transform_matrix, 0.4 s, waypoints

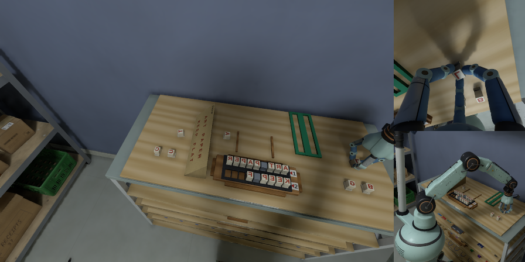R 486 -288 899, 1 0 -100, -86 -51 0, 19, tips 0 -19 146, 12 7 145, -16 10 146. Base. Camera 48 225 1489, 61 12 -78, 20 -98 0
matrix: 0.508 -0.862 0.005 0.486 -0.862 -0.508 -0.004 -0.288 0.006 -0.003 -1.000 0.899; gripper: 0.019; thumb: 0.000 -0.019 0.146; index: 0.012 0.007 0.145; middle: -0.016 0.010 0.146
base: 0.000 0.000 0.000

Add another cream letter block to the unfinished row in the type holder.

matrix: 0.511 -0.859 0.006 0.485 -0.859 -0.511 -0.004 -0.288 0.006 -0.003 -1.000 0.907; gripper: 0.004; thumb: 0.000 -0.014 0.144; index: 0.009 0.005 0.143; middle: -0.010 0.005 0.143
